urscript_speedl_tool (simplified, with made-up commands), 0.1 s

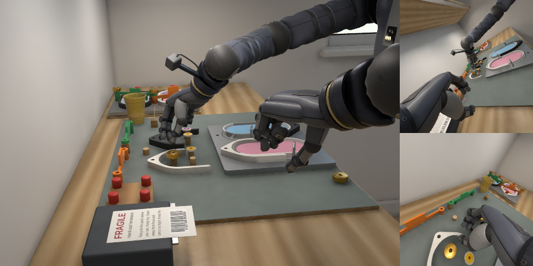R -79 300 833, -29 94 -17, -50 0 86, 17, tips 15 31 124, 23 63 125, 7 63 125, -10 40 66, -22 39 60. L 113 215 512, -22 91 34, 51 40 -76, 34, tips 15 -22 125, 24 -71 125, 7 -72 125, -10 -41 66, -22 -39 59. Base. Camera 360, -1 33 94, 100 3 0

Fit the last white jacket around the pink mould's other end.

right: speedl(in_tool([-0.012, -0.002, 0.042, 0.00, 0.00, 0.00]), a=5)
right: rq_move(209)
right: set_thumb([0.000, 0.000, 0.000])
right: set_index([0.000, 0.000, 0.000])
right: set_middle([0.000, 0.000, 0.000])
right: set_ring([0.000, 0.000, 0.000])
right: set_little([0.000, 0.000, 0.000])
left: speedl(in_tool([0.000, 0.000, 0.000, 0.00, 0.00, 0.00]), a=5)
left: rq_move(166)
left: set_thumb([0.000, 0.000, 0.000])
left: set_index([0.000, 0.000, 0.000])
left: set_middle([0.000, 0.000, 0.000])
left: set_ring([0.000, 0.000, 0.000])
left: set_little([0.000, 0.000, 0.000])
set_base([0.000, 0.000, 0.00])
